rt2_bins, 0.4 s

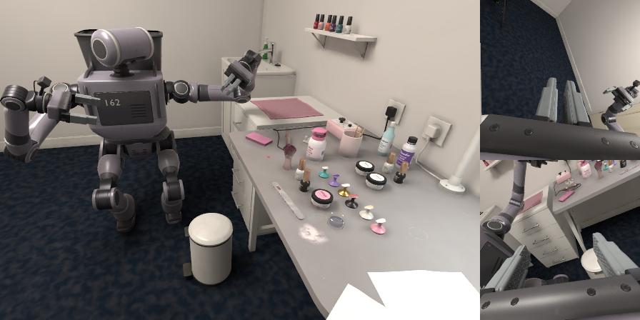R 410 -57 906, -9 96 -27, 96 1 -28, 94. L 435 390 971, 69 -63 -35, -38 -73 57, 14. Camera 1355 181 1229, -83 24 -50, 26 97 4

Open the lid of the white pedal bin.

0 128 128 128 128 128 128 0 117 73 109 122 171 96 255
